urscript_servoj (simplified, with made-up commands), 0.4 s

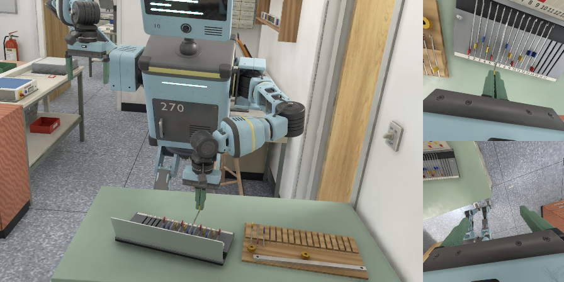R joints 19 134 33 117 137 -86 42, 365 -293 1171, 0 0 -100, 0 -100 0, 110. L joints 111 28 -98 91 -96 80 57, 528 127 839, 0 1 -100, -11 -99 -1, 2. Torso joints 408. Base. Camera 1640 227 1477, -93 -7 -35, -10 99 8
right: servoj([0.3297, 2.3332, 0.5726, 2.0410, 2.3978, -1.5063, 0.7244])
right: rq_move(0)
left: servoj([1.9307, 0.4916, -1.7025, 1.5904, -1.6672, 1.4034, 1.0004])
left: rq_move(252)
set_torso([0.408])
set_base([0.000, 0.000, 0.0000])

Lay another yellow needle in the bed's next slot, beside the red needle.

right: servoj([0.3300, 2.3338, 0.5736, 2.0410, 2.3991, -1.5060, 0.7250])
left: servoj([1.9147, 0.1755, -1.7056, 1.3210, -1.6520, 1.4003, 1.0130])
left: rq_move(255)
